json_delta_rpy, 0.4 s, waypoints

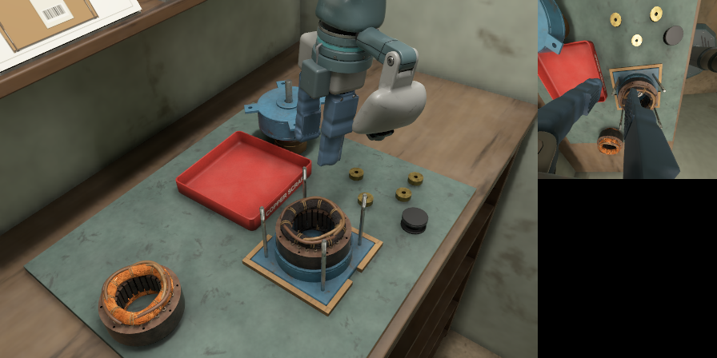R 494 -298 157, 9 7 -99, -70 71 -1, 40. Camera 412 180 545, 25 -71 -66, -96 -28 -6

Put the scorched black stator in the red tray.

{"arm": {"position": {"x": -45.7, "y": 77.5, "z": -25.8}, "rotation": {"roll": -3.8, "pitch": 4.8, "yaw": 22.5}}}
